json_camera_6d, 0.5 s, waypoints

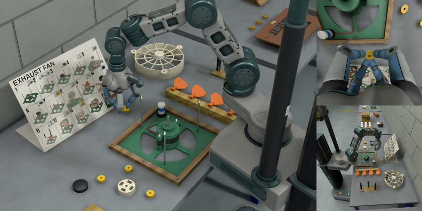R -136 -2 1744, 0 78 62, -99 8 -11, 13, tips 0 -25 156, 26 0 156, 0 7 157, -6 0 157. Base. Camera 2024, 0 -78 -63
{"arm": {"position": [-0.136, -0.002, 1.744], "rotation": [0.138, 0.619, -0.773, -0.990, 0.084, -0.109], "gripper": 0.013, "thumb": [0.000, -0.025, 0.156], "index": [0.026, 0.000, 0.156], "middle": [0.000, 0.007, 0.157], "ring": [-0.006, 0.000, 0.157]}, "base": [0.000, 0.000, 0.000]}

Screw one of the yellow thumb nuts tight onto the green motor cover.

{"arm": {"position": [-0.051, -0.045, 1.711], "rotation": [0.138, 0.617, -0.775, -0.990, 0.091, -0.104], "gripper": 0.000, "thumb": [0.000, -0.016, 0.152], "index": [0.010, -0.002, 0.149], "middle": [0.002, -0.008, 0.148], "ring": [0.010, -0.002, 0.147]}, "base": [0.000, 0.000, 0.000]}
